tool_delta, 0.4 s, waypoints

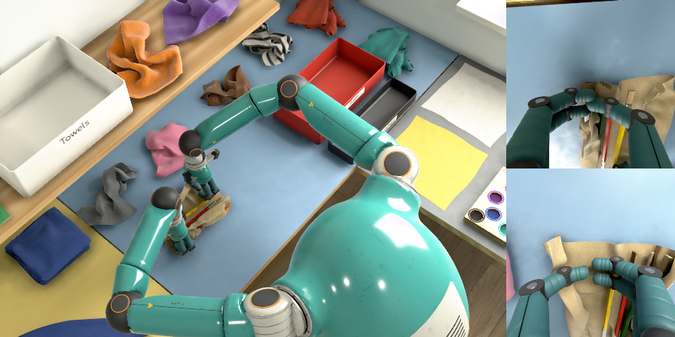R -213 1610 1040, 0 100 -1, 75 0 -66, 4, tips 0 -11 130, 12 10 131, -12 10 130. L -269 1604 862, -1 100 1, -68 -1 73, 0, tips 0 4 129, 12 -2 131, -12 -9 130. Base. Camera 1614, -3 82 57, 100 4 0

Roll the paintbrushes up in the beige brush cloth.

R500500500500500500500t500500500i500500500m500501500 L502500498500500500501t500498498i500504498m500500500
